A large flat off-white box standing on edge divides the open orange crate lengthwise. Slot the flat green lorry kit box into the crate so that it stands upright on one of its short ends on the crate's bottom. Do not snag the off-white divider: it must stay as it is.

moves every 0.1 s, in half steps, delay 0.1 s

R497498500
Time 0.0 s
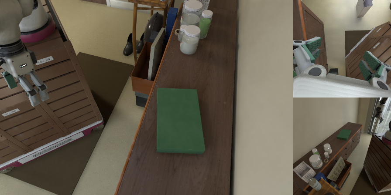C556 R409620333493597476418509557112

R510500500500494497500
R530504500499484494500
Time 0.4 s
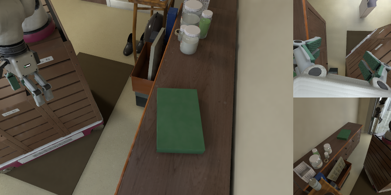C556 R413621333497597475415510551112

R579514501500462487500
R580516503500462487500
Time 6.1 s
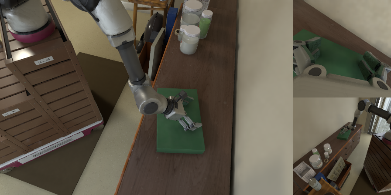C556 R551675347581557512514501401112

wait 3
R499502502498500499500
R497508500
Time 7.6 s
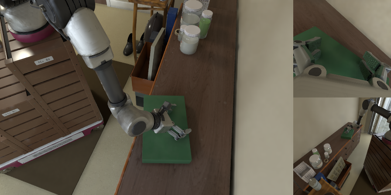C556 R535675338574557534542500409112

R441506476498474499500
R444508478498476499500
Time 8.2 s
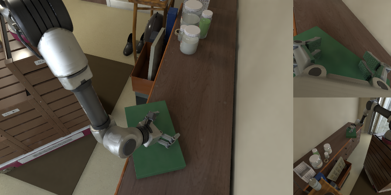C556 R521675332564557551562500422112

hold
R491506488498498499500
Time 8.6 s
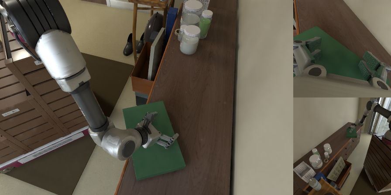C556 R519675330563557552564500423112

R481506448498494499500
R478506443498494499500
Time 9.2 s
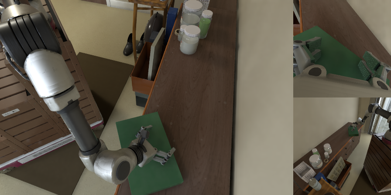C556 R514675314560557556568500427112

R480506447498494499500
R483506460
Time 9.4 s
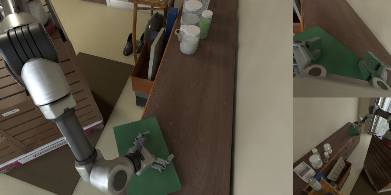C556 R512675309559557557569500428112

R486506472
R492506487498498499500
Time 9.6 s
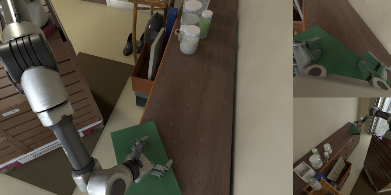C556 R510675303558558558571501429112

hold
hold
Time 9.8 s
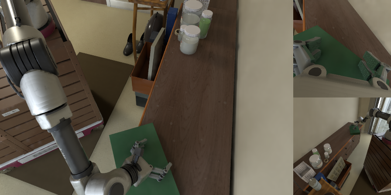C556 R510675302557558558571501430112

hold
R497492500
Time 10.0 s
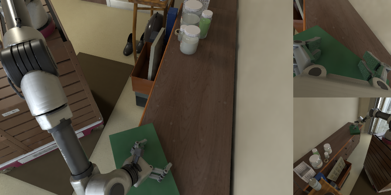C556 R510675302557558558571501430112

R494480501500502497500
R486468502505506496500
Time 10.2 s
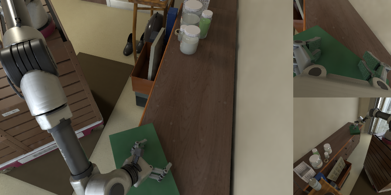C556 R510674302558558558571500429112

R472462501514512498500
R456468502521518498500
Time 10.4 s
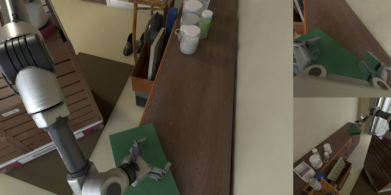C556 R507671302560555558568503427112

R466480502517514498500
R484490501
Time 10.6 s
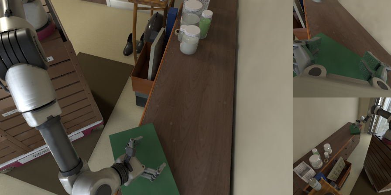C556 R503669302564550558563508423112

hold
R497496500500500500500
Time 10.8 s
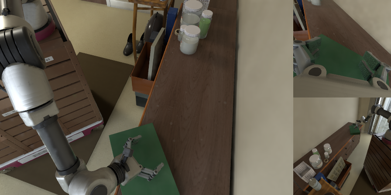C556 R503669302564550558563508423112

R488492503506506499500
R473488502513512500500
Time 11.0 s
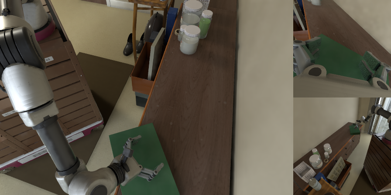C556 R503669303565549558562509422112

R456484502521518498500
R446480502527522498500
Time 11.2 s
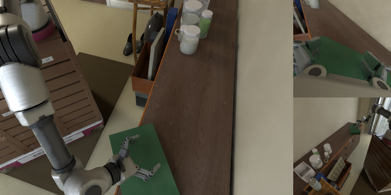C556 R499667302569545557557514419112

R439478504530526497500
R438478503528526499500
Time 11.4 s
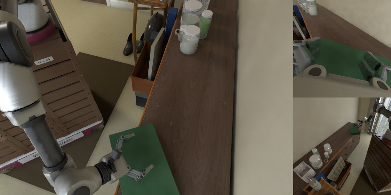C556 R495666303573540555552520417112

R439480504528526499500
R442480504530526497500
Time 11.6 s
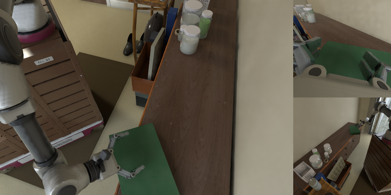C556 R487664303580533551542530414112

R444482505530526497500
R445486506530526497500
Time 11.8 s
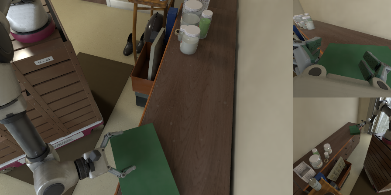C556 R483662303583529547536537414112

R447490508531526496500
R451494508531524496500
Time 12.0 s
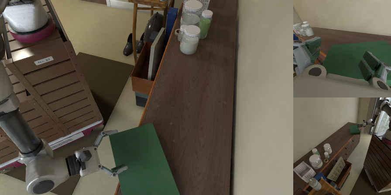C556 R476661304589522540526548416112

R454500511531524496500
R457504510531524496500
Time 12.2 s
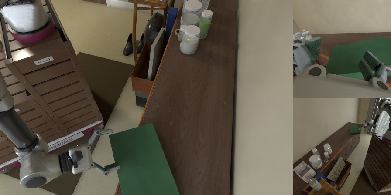C556 R473661305592518536521554419112

R460510513531526496500
R465514514531524496500
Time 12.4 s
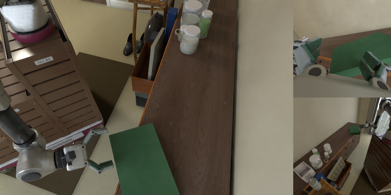C556 R467662306596512527513565425112

R469520514531524496500
R474522515531524496500
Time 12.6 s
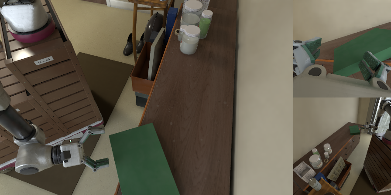C556 R464664307598508520508573432112

R478524516531524496500
R482524517531524496500
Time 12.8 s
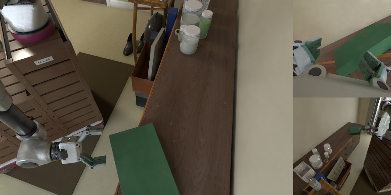C556 R462667309599505512503580440112

R487528518531522496500
R490530520534522495500
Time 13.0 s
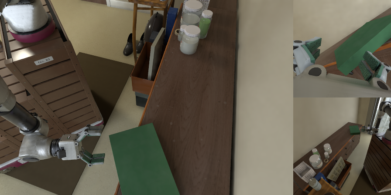C556 R461669310600503506501584446112

R493530520534522495500
R496530519534522495500
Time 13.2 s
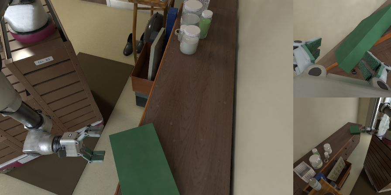C556 R460674312600501497498592460112

R497532520532522494500
R500534523533522492500
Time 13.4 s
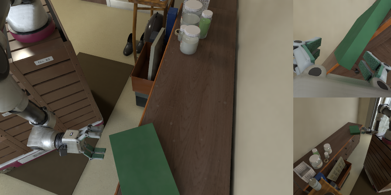C556 R460676313600501491497595468112

R500534523533522492500
R502534524533520492500
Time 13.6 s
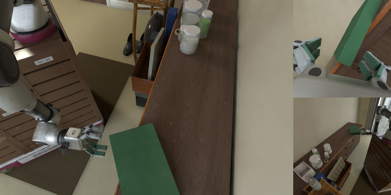C556 R460681316598499482497598483112

R503530522529518494500
R507524518524516495500
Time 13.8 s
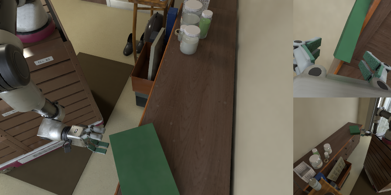C556 R460684318597500477499600492112

R507512510512510497500
hold
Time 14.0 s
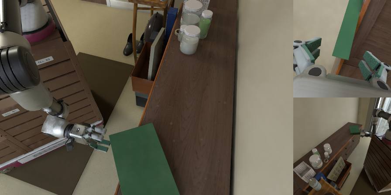C556 R461686319596500472500600499112

hold
R500496500500500500500
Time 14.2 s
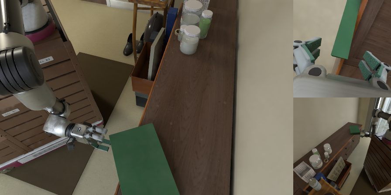C556 R461687320596500472500600500112

hold
hold
R515496496500500500468
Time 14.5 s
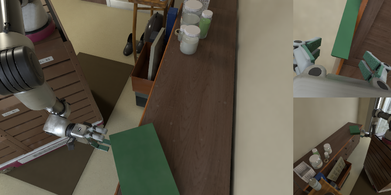C556 R461687320596500472500600500112

R533496492
R547496488
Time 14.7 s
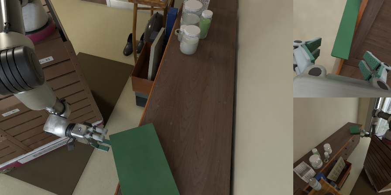C556 R463686319596500472500600500112

R548496486
R545496486501502498500
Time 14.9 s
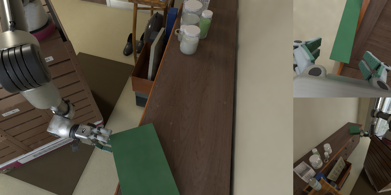C556 R468687318596500472500600500111

R537496490
R521496496
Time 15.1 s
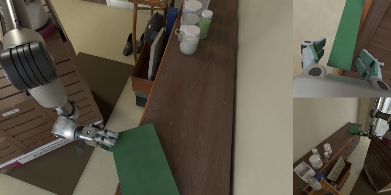C556 R473687316596500472500600500079

hold
R500496500
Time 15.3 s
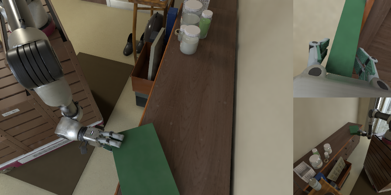C556 R475687316596500471500600500080

R499496502500500500460
R499496502500500500460
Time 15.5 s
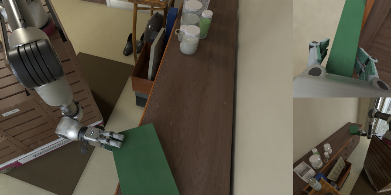C556 R475687316596500471500600500080

R497496500500500500460
hold
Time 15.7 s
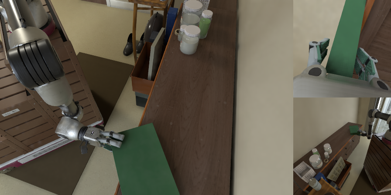C556 R475686316596500471500600500080

hold
R499496502500500500460
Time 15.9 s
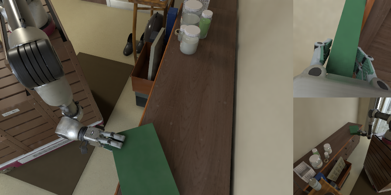C556 R475686316596500471500600500049

R499500502500500500460
R499500502500500500490
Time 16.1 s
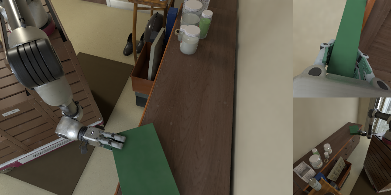C556 R475686316596500471500600500049

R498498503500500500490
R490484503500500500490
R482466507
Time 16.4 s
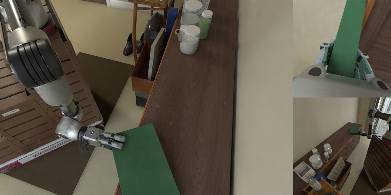C556 R474686316596500471500600501049

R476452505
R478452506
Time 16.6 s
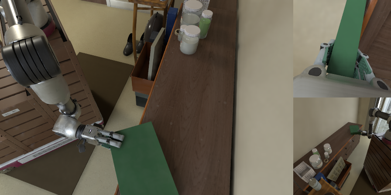C556 R472681317596501471499600501050

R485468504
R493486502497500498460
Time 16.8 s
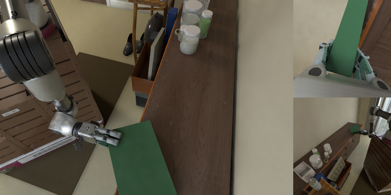C556 R471678317596501471499600501053

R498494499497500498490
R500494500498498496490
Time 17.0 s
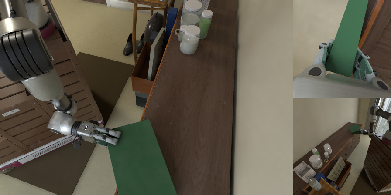C556 R470678317596501471499600501053

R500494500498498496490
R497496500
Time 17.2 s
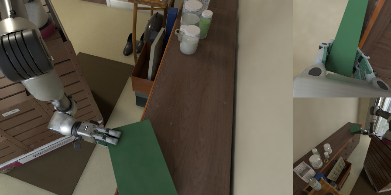C556 R471678317596500472500600501053

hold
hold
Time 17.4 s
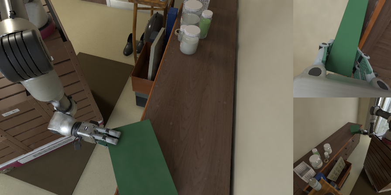C556 R471678317596500472500600500053

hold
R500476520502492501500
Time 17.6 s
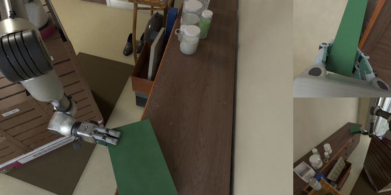C556 R471678317596500472500600500051

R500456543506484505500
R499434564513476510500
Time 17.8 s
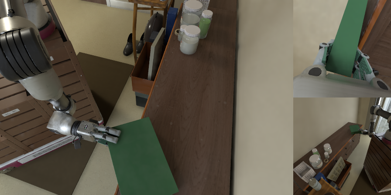C556 R471675320597502475498600502051

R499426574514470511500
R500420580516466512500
